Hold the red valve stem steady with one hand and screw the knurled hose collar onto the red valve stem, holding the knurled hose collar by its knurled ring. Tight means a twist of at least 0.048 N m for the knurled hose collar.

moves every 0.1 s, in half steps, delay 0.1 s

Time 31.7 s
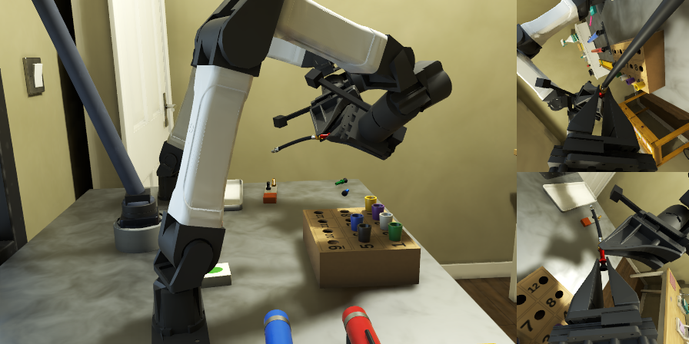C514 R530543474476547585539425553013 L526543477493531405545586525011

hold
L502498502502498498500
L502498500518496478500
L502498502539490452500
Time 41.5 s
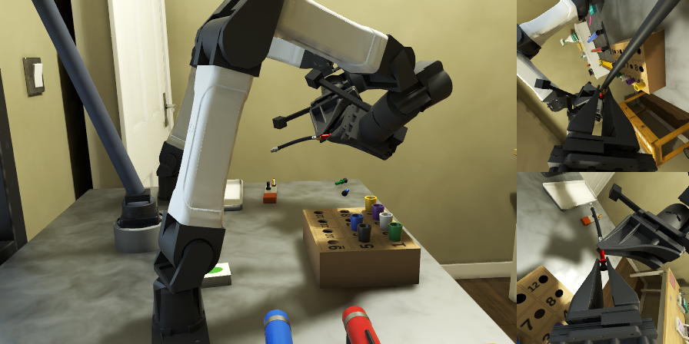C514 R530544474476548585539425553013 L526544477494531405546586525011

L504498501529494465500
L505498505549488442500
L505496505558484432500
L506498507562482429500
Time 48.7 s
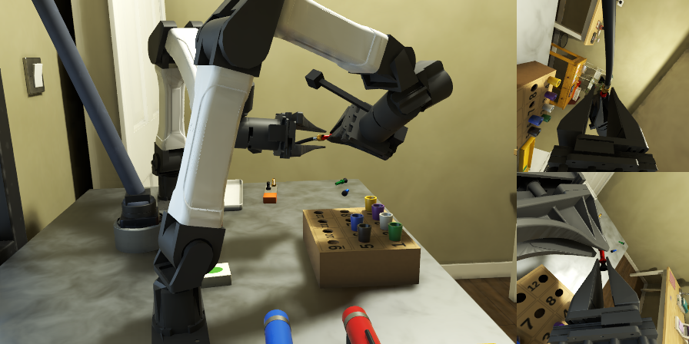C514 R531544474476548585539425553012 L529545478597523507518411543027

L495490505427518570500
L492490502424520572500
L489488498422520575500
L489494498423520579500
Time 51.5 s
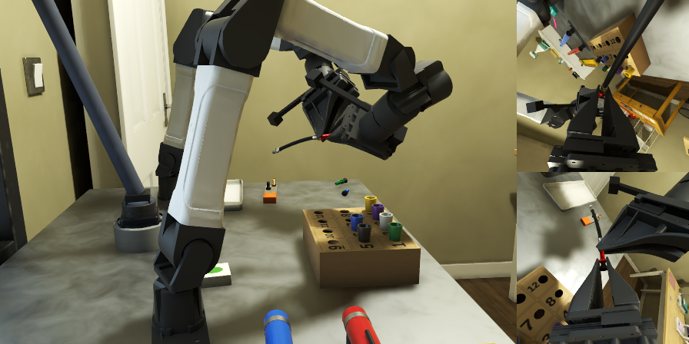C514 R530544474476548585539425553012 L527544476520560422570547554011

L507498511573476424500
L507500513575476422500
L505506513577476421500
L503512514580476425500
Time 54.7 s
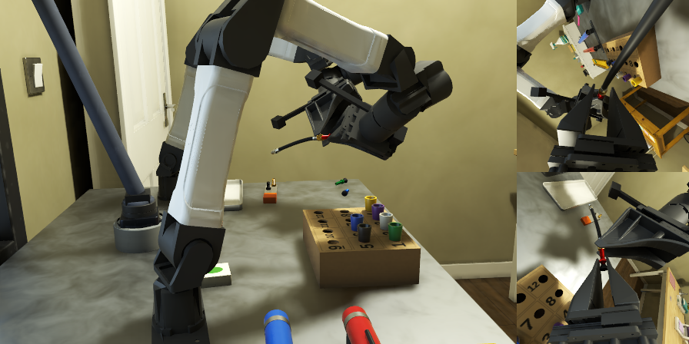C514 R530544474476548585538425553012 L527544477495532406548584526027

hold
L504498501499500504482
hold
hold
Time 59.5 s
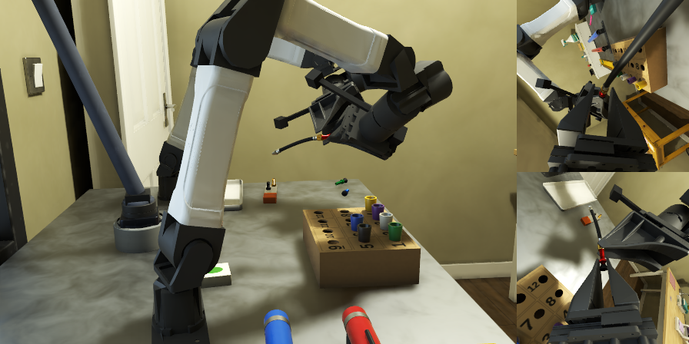C514 R530544474476548585539425553012 L527543477494530405547585524027

hold
hold
L504498501498500502482
hold
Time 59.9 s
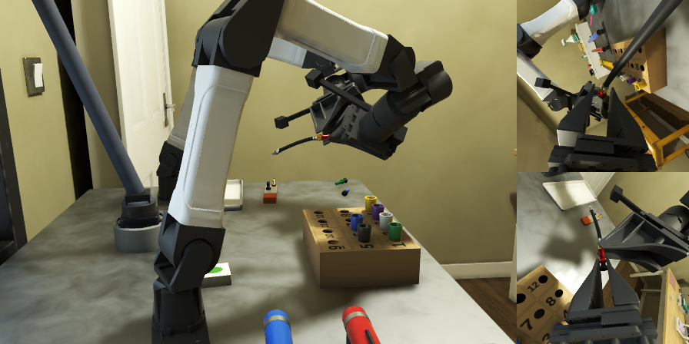C514 R530544474476548585539425553012 L527543477493530405546586524027

hold
L504500501498500500496
hold
hold
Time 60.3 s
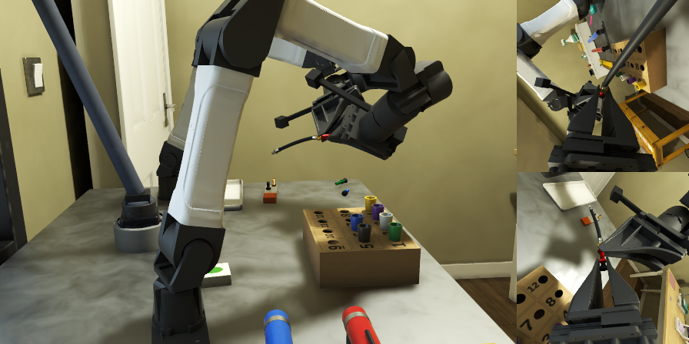C514 R530544474476547585539425553012 L527543477493530405546586524011

L504500501502498498500
L504500501518496478500
L505500503539490452500
L505500505555484434500
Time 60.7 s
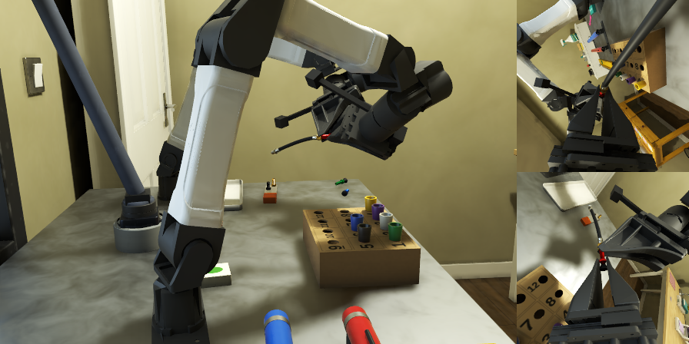C514 R530544474476548585539425553012 L527543476496536407551581529011

L506500507560482431500
L506498507564480428500
L508498508569478425500
L507498511575476422500
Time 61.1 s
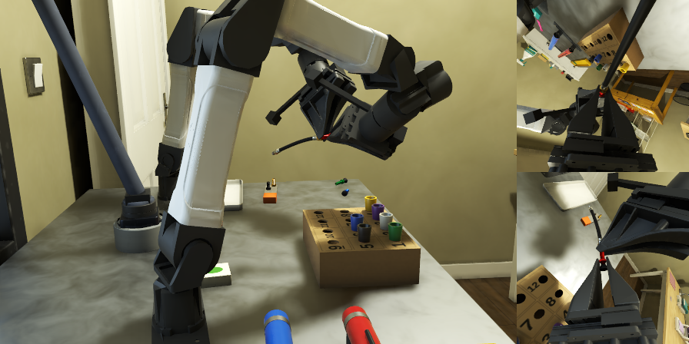C514 R530544474476548585539425553012 L527544476530565430572533561011

L507498511575476422500
L507504511579476421500
L507510511581476422500
L505510511580476425500
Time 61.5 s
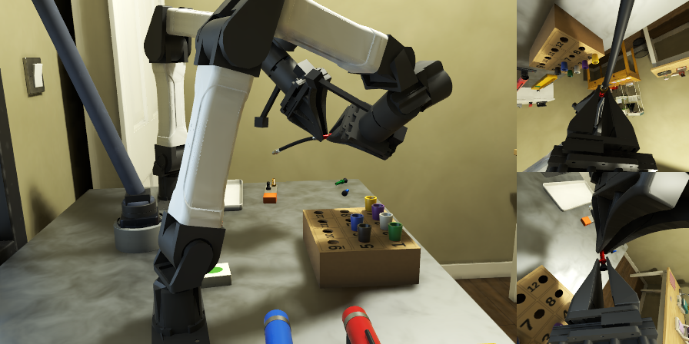C514 R530544474476548584538425554012 L528544477573563472560461570011

L502506510576478428500
L500506508573480432500
L497504507568480438500
L495504505560482446500
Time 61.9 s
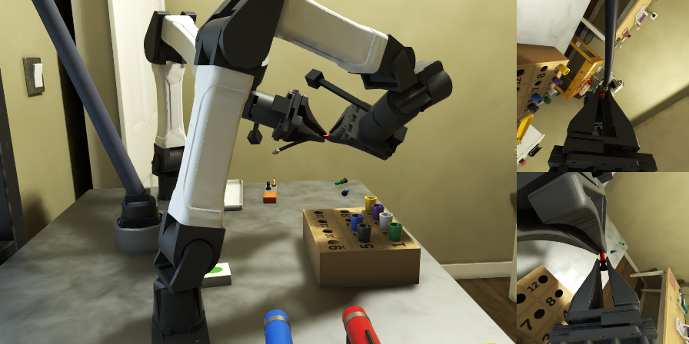C514 R530544474476548585539425553012 L529544478597523507518412545011

L493504506552484456516
L493508506535488474500
hold
hold
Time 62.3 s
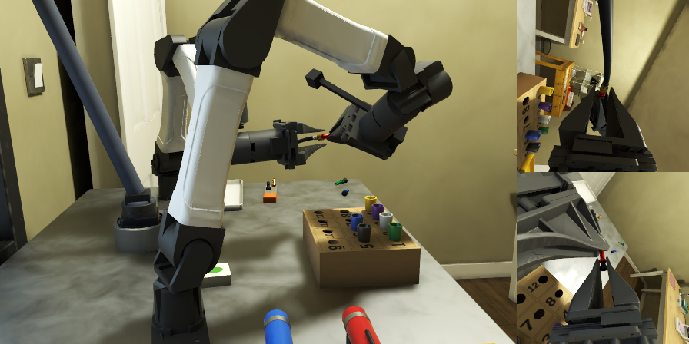C514 R530544474476548585539425553012 L528544478598494519490402519027

L498504502498500502500
L504498499479506517500
L504486499458514534500
L500470502441516546500
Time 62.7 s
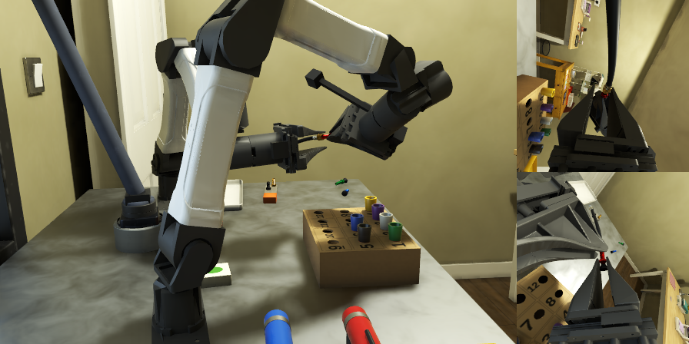C514 R531544474476548584538425554013 L529546478599503516499403525027

L499478506435516556500
L498486509432516562500
L495490507427518570500
L492488502424520572500
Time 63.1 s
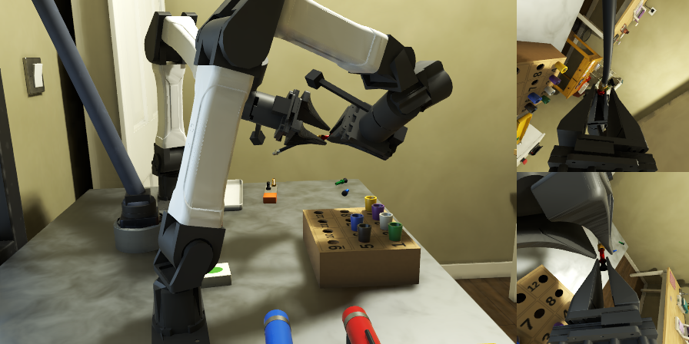C514 R530544474476548584538425554013 L529544478590544493539430559027

L487488499422520575500
L487496499422520581500
L490500500424520583500
L494500499426520580500
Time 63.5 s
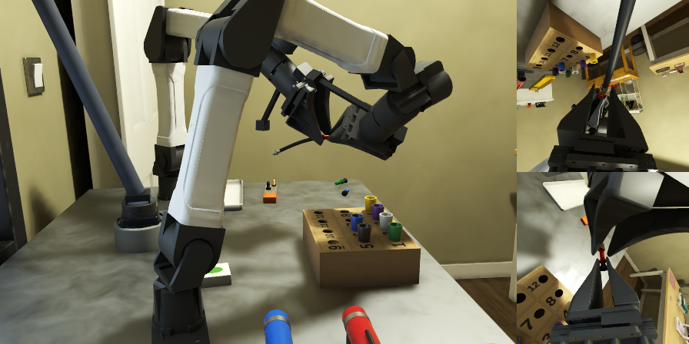C514 R530544474476548584538425554013 L528545477554569452570495571027

L492500502430520579500
L495496503434518572500
L501492504437516565500
L503490503444512560500
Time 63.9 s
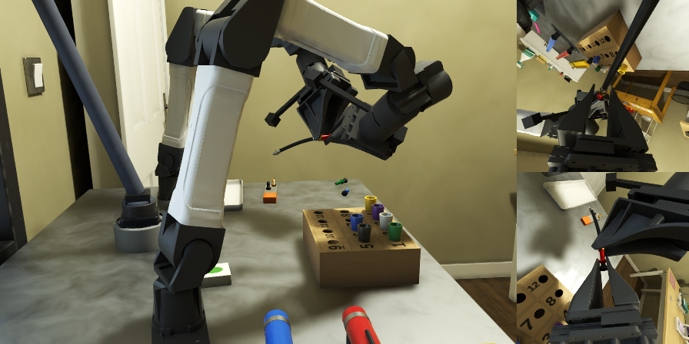C514 R530544474476548584538425554013 L527545476512554417565559548027

L503490503452510552500
L503494503469506534500
hold
hold
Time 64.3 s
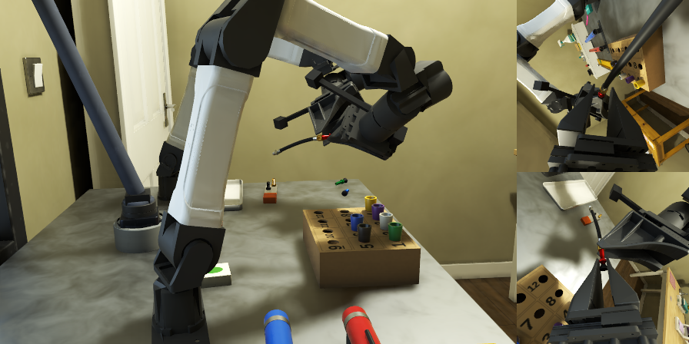C514 R530544474476548584538425554013 L527544477494531405547585524027

hold
L504500501498500502482
hold
hold
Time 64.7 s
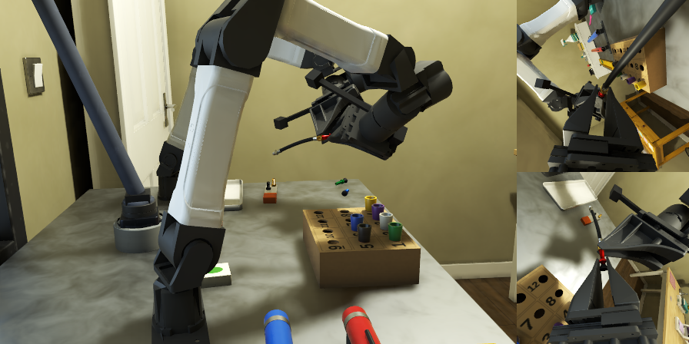C514 R530544474476548585539425553013 L527544477494530405547585524011

L504500501497500503496
hold
L504500501
L504500501502500500500
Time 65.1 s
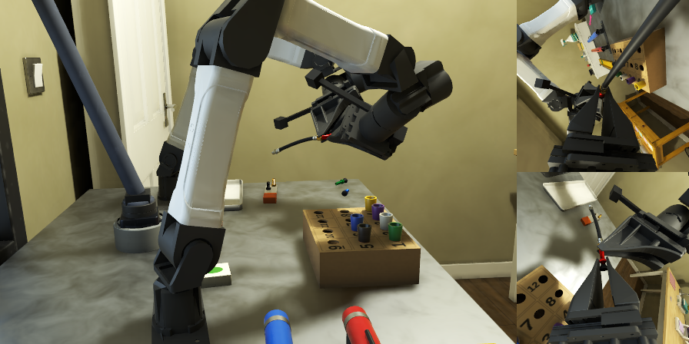C514 R530544474476548585539425553013 L527543477494530405546585524011

L500498500518496480500
L500498502539492456500
L503498505555486436500
L505498505560482429500
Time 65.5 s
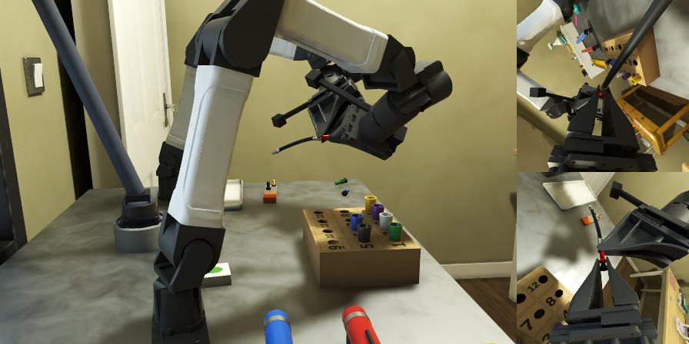C514 R530544474476548585539425553013 L527544476507549413562566542011

L506498507563480426500
L506496509569480425500
L506496509573478422500
L507496511576476419500
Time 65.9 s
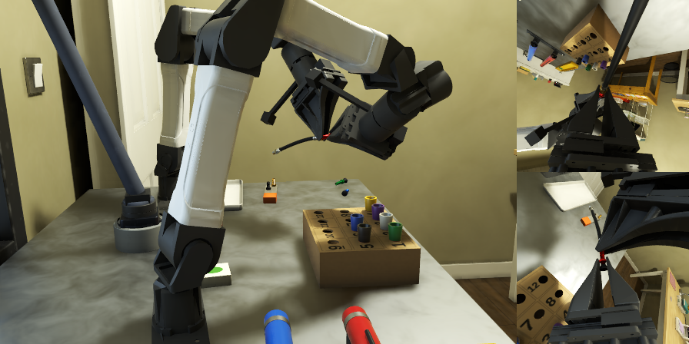C514 R530544474476548585539425553013 L527544476547569445572506569011

L507504511579476421500
L507512511581476424500
L505510511580478425500
L502508510578478429500
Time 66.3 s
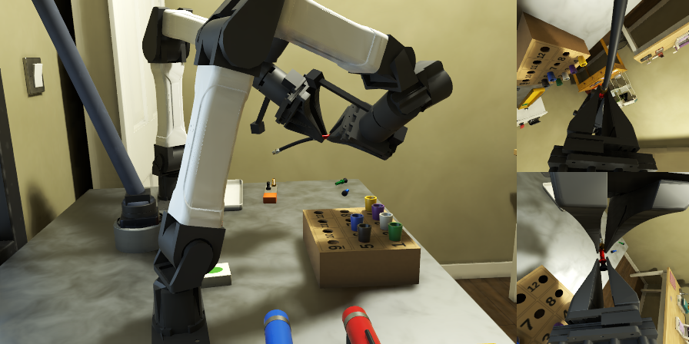C514 R530544474476548585539425553013 L528544478586550488545438564011

L499506506573480434500
L499504504568480440500
L497502503562484445500
L495506503554486455516
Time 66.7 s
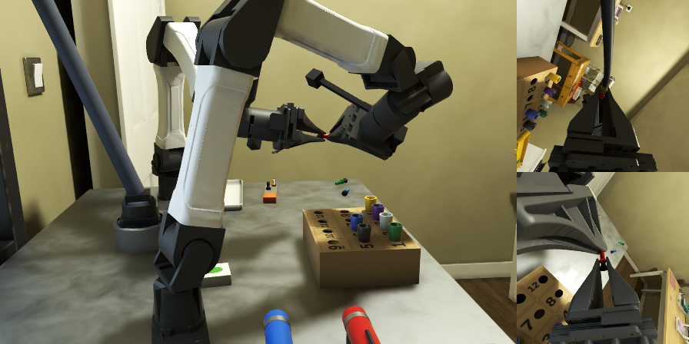C514 R530544474476547585539425553012 L528544478599508515502406533011

L493508506535490474500
hold
hold
L498502500498500502500
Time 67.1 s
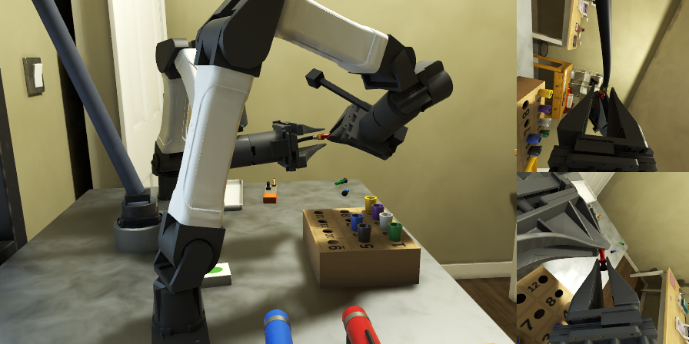C514 R530543474476547585539425553012 L528544479598494519490402519027

L504496499481506517500
L508486500458512534500
L504472501441516546500
L500478508432516554500
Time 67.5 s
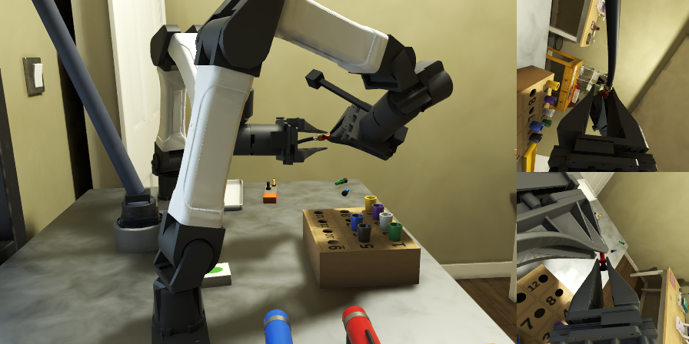C514 R531544474476548584539425554012 L529544477598517510512408538027

L498488509430516563500
L495492505427518570500
L494496499426520574500
L489496498423520577500
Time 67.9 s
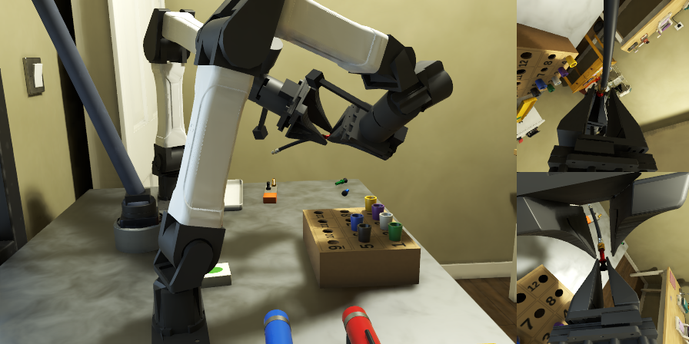C514 R531544474476548584539425553012 L530545477579558479554450568027

L489498496422520581500
L489498496422520581500
L491498496427520578500
L491500498430520579500
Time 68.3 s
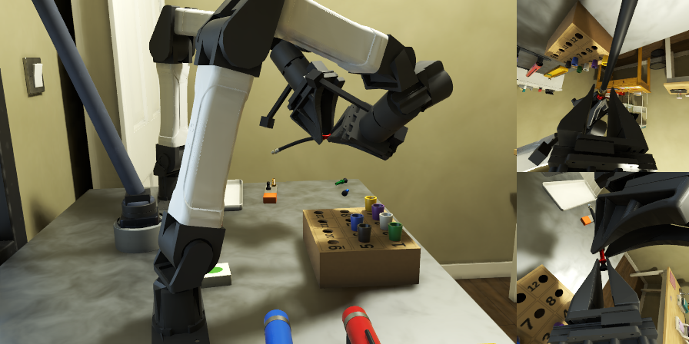C514 R531544474476548585539425553012 L528546476537567436573522565027

L494496499433518575500
L498492500437516567500
L502490502443514558500
L506490501451510548500
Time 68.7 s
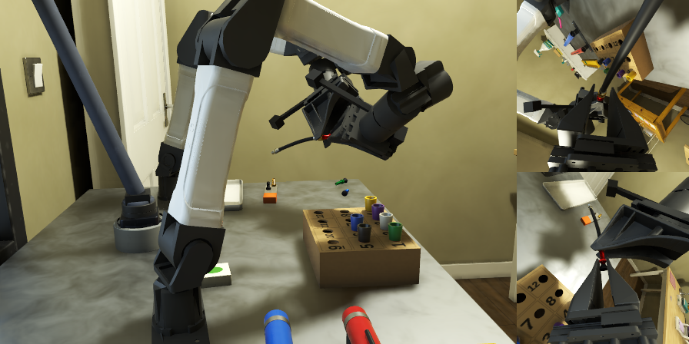C514 R531544474476548585539425553012 L527545475501542409557574536027

L506494501468506530500
hold
hold
L507504503498500502500
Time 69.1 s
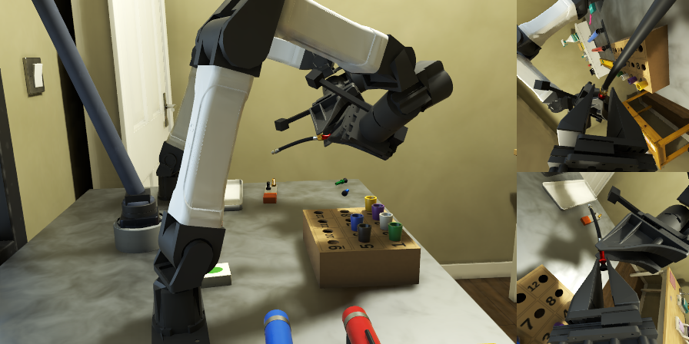C514 R531544474476548585539425553012 L527544475494530405548585523027

hold
hold
L504500501498500502482
hold
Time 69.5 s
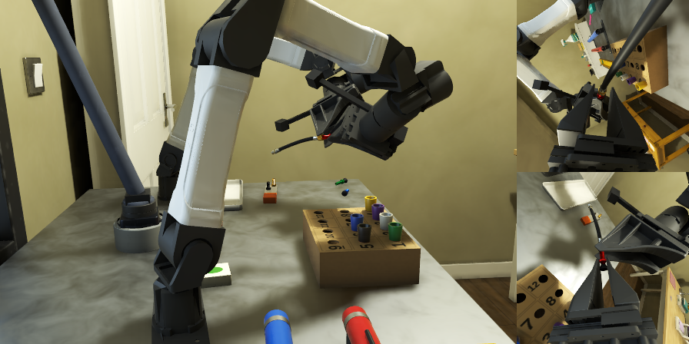C514 R531544474476548585539425553012 L527544475494530405547585524018

hold
L507500503498500500496
hold
hold
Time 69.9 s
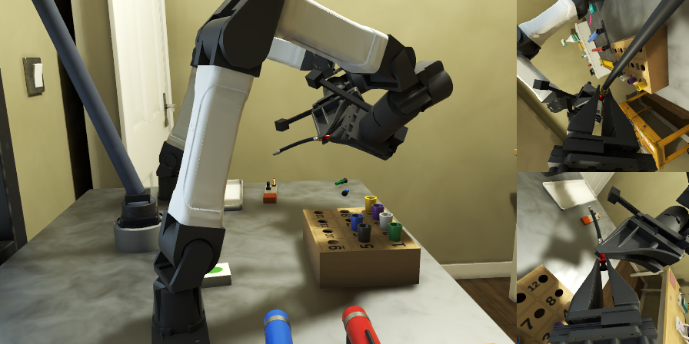C514 R531544474476548584539425554012 L527544475494530405547585523011

L504500501503498497500
L500500502522496479500
L497500505546490457500
L500498508564482437500
L504498509568480427500
L506500509573478422500
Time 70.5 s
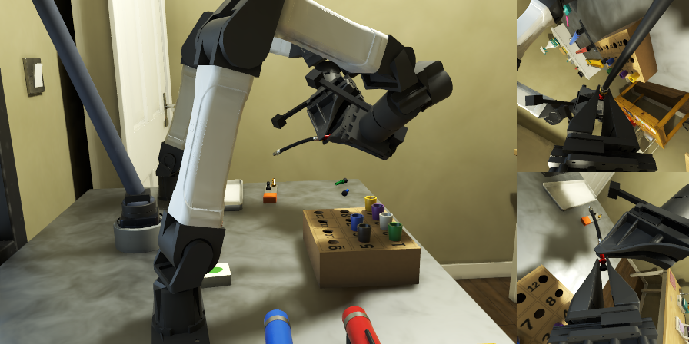C514 R530543474476547585539425553012 L527544475513555418566557549011

L508498510576478417500
L509498512581476414500
L509496512581476414500
L507502513586476415500
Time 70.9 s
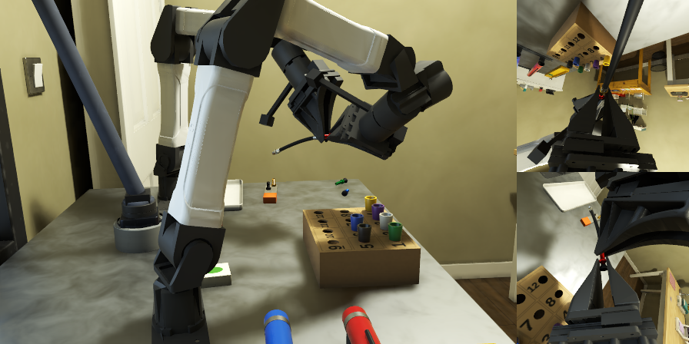C514 R530543474476547585538425553013 L528545476558569457569486571011

L507504513584476420500
L505502511580478425500
L502502508576480430500
L499502504570482437500
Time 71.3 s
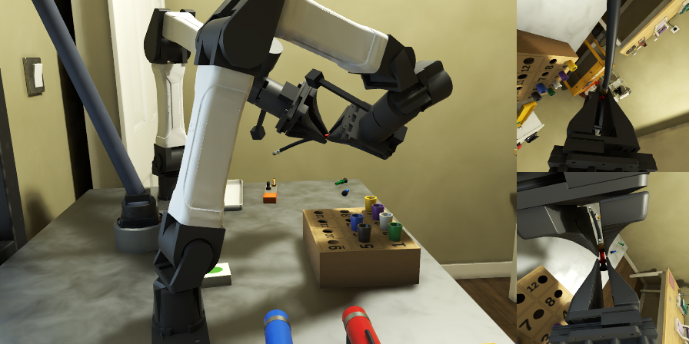C514 R530543474476547585538424553012 L530545478592538500532423555011

L497502505558484448500
L495506505539490471500
L495508505
L497508505512498499500
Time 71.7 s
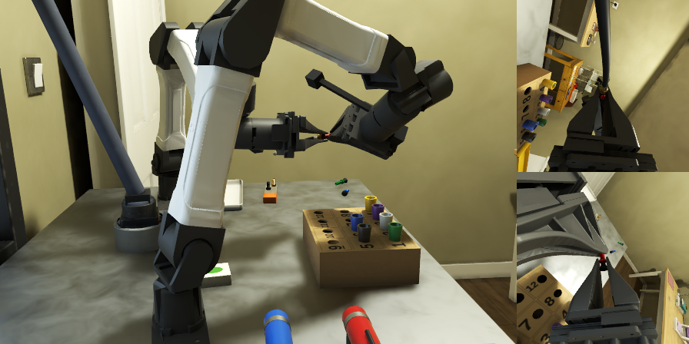C514 R531543474476547585538424553012 L529544478599506516501405531011

hold
hold
L498506502511496495500
L498506502516496490500
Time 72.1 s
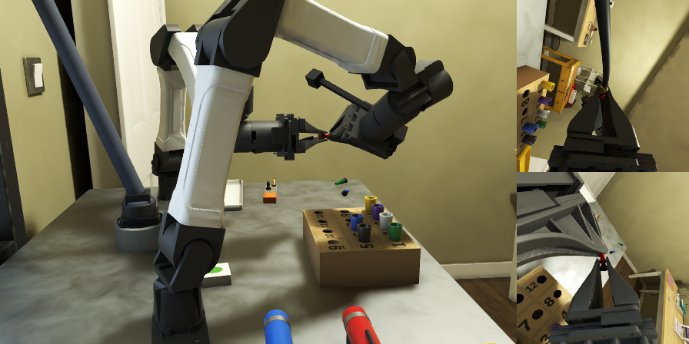C514 R530543474476547585538424552012 L529544478599505516500404529011

L498506502518496490500
L496506501519496492500
L496506501515496495500
hold
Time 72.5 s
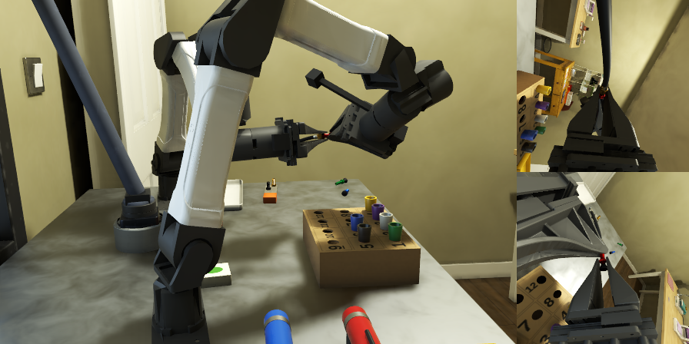C514 R530543474476546585538424552012 L529544478598496519492403523011

hold
hold
R495500503499500504517
hold
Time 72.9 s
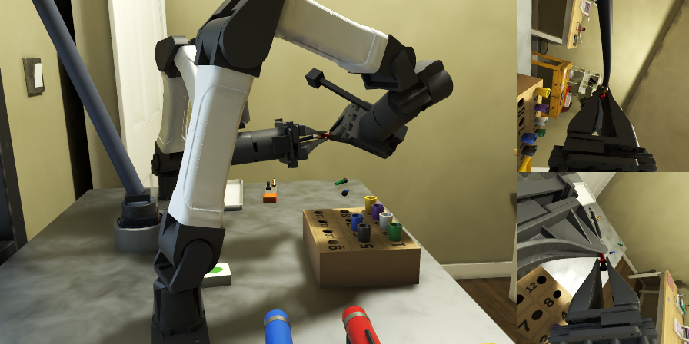C514 R530543474476546585538424552015 L529544478598495519491403522011

hold
R496502501
hold
hold
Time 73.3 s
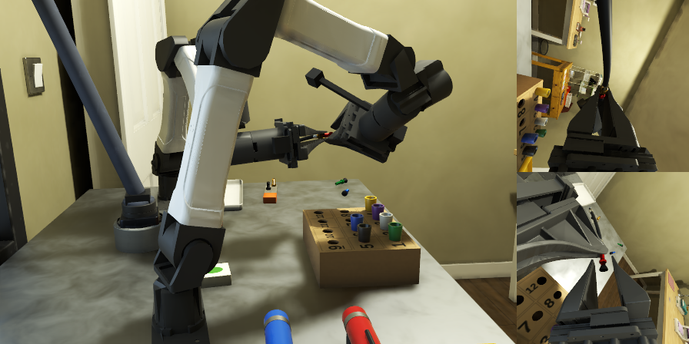C514 R530543474476546585538424552029 L529543478598495519491403521011

R503498497500498502500
R512496489 L497508503
R526492478 L493502506502500502500
R541492462500500498509 L490498508500500500500
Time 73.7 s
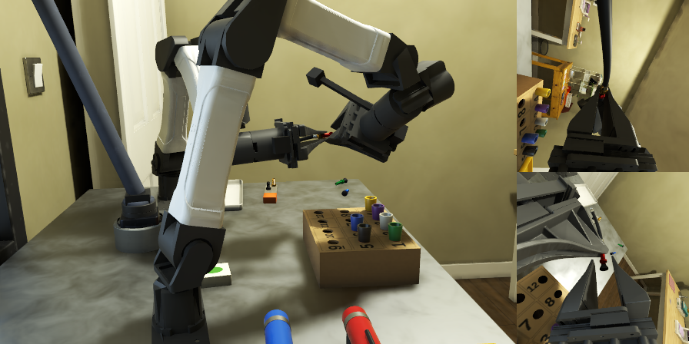C514 R532542472474546585538424553029 L529544479598495519491403521011

R547504453492502490500 L493498516498502500500
R542516450485502479512 L508498517496508501500
R534520451478500468500 L548494506495518505500
R530520450475498463512 L594496497493524514500
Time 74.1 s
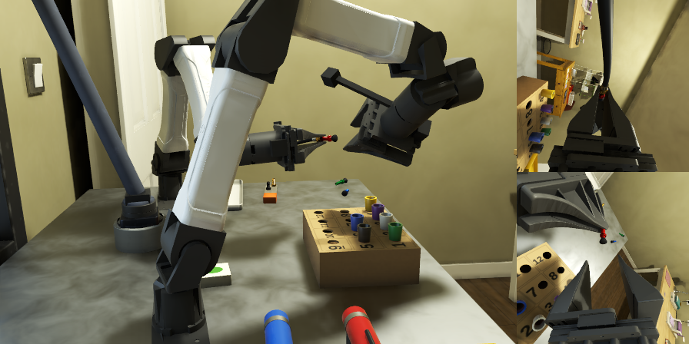C514 R540544463482556581528424559050 L532545480599497513494402521011

R527518447471498461500 L627516500490526531500
R528512441471498461511 L633534507485526544500
R527506437471498461500 L614544524475522555500
R525502437471498463500 L586542538466514559500
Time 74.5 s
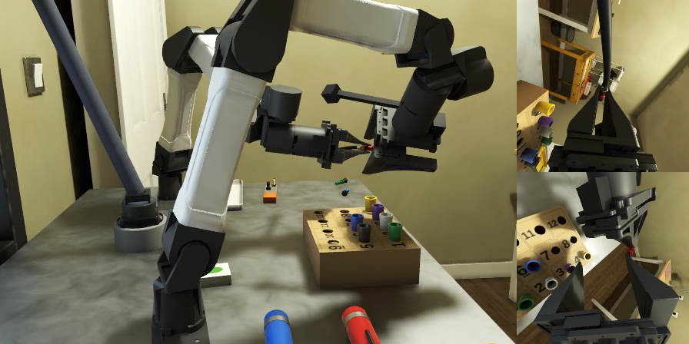C514 R545550453496574567511433574073 L556554481597525495526407526011

R518496453478498474500 L553546556461506566500
R510494471488498484500 L523546567456500571500
L491538572455492574500
R500488492497500495500 L468522569453484572500
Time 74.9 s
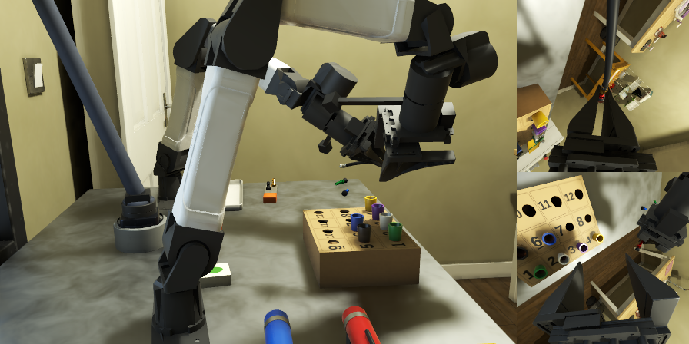C514 R548551447503580560503440580073 L562564493575563481564439548011

L450506562452478568500
L439500557453476566500
L438506545459476556500
L447522530469480544500
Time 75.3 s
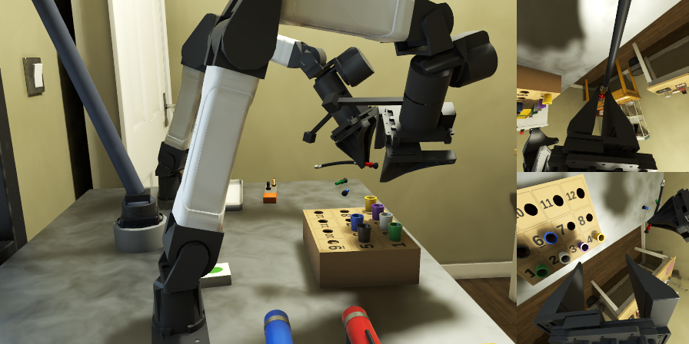C514 R548552447503581559503441581073 L550565504546583467571488569011

L472554514481488525500
L495582505490494510500
L498602500
L494604499
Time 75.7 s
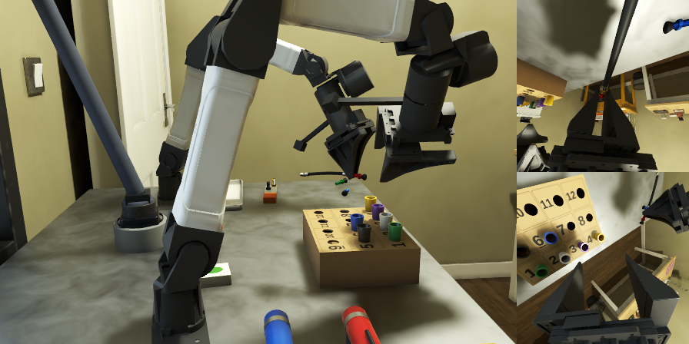C514 R548552447503581559503441581073 L548577505540584463568500573011

L494584499
L497562503
L498542502
L496534501
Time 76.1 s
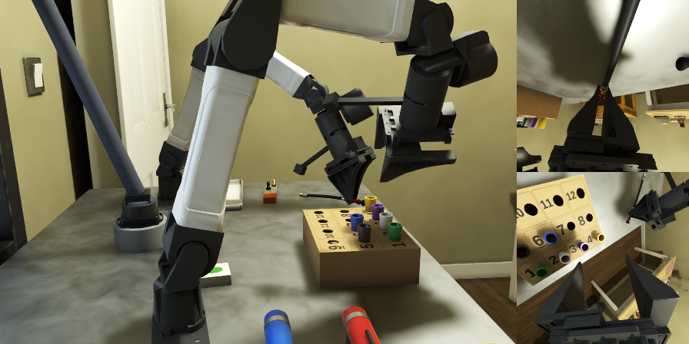C514 R548552447503581559503441581073 L548588506540584463568500573011

L496528501
hold
hold
hold
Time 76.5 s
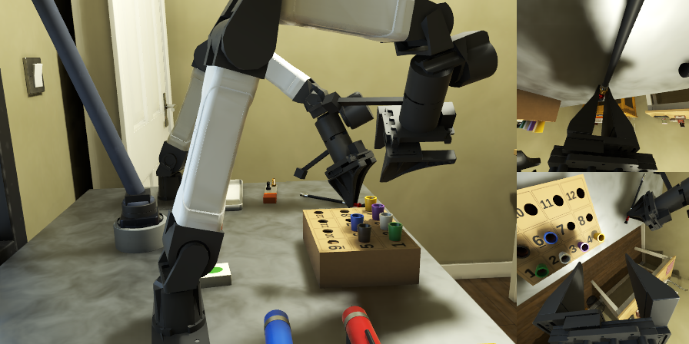C514 R548552447503581559503441581073 L548589505541584463568500573011

L492522502499500504517
hold
hold
hold
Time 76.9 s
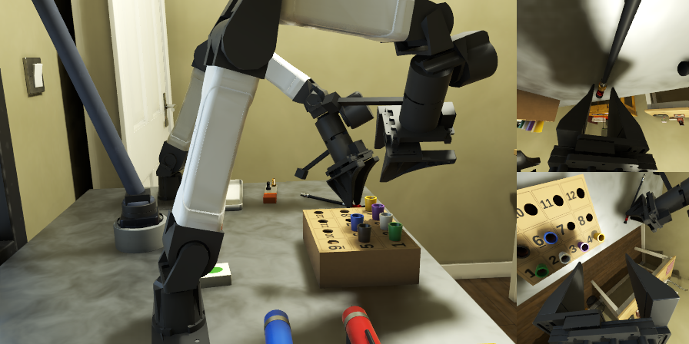C514 R548552447503581559503441581073 L549589506541583463568499573028

hold
L488522501
hold
hold
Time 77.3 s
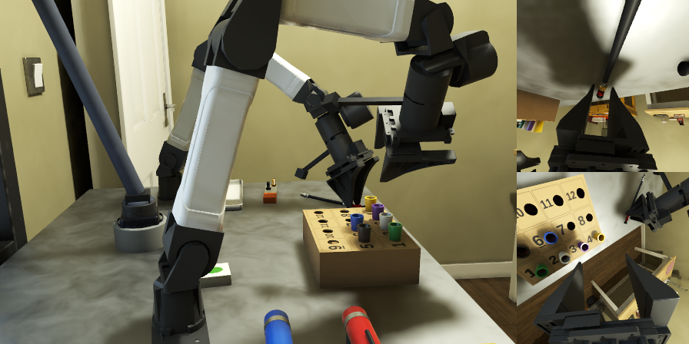C514 R548552447503581559503441581073 L549589506541583463568499573028

hold
L495500497497500503500
L499476494498500498503
L497452495
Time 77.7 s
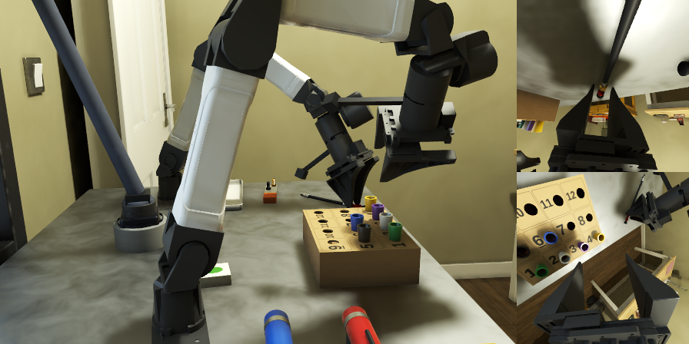C514 R548552447503581559503441581073 L548589505541583463568499573031

L496426501500498498519
L504392499
L508368500498498492522
L505360497
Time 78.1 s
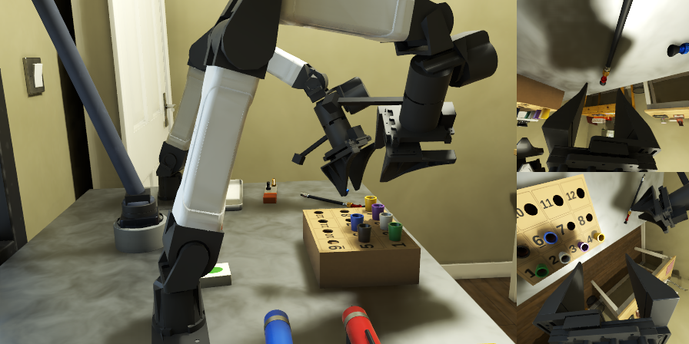C514 R548552447503581559503441581073 L548574506541584463568499574071

L497372495499500494504
L495414497500498500500
L497460497501498504500
hold
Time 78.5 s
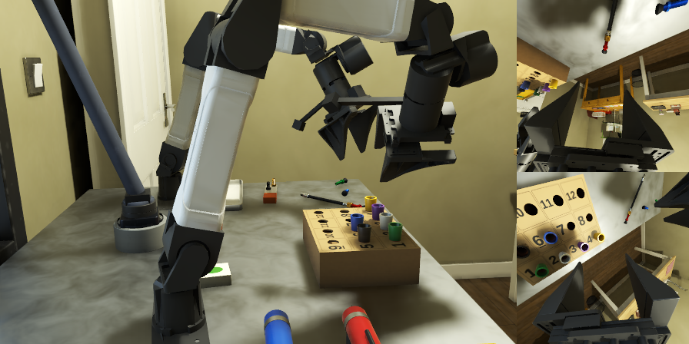C514 R548552447503581559503441581073 L547558506541583463567500574075

hold
R499488496 L501504496502500502500
hold
hold
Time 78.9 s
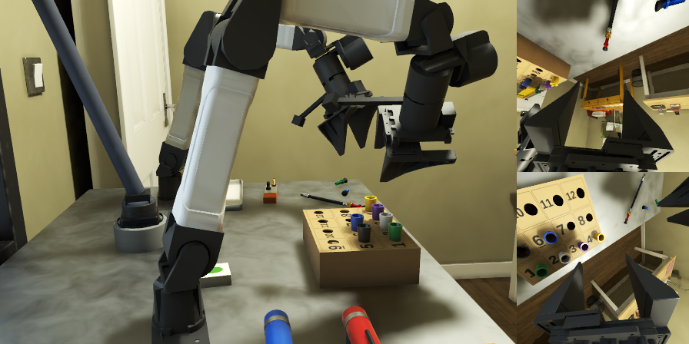C514 R547552447503581559503441581073 L547557505541583463568499574075

hold
hold
hold
hold
